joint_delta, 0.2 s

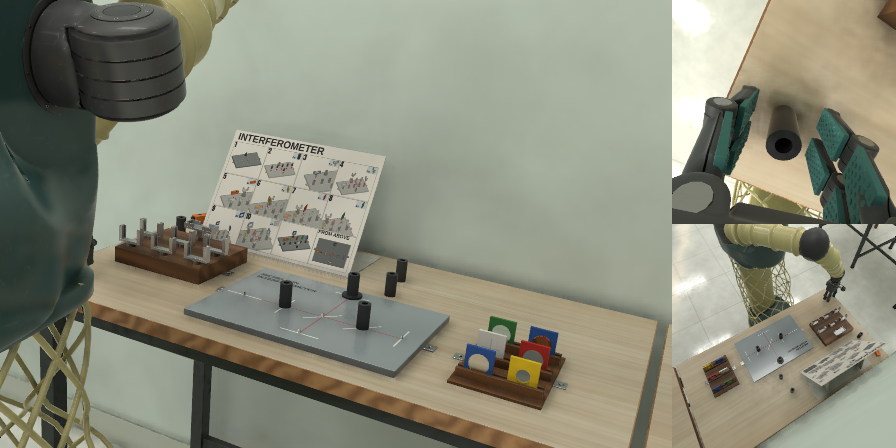R joints 107 -9 43 105 99 40 -80, 538 188 23, 0 -1 -100, 3 -100 1, 55. Torso joints 820. Base. Camera -799 -733 590, 93 24 -28, 27 -96 9

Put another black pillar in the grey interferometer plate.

R500500500500500500500462
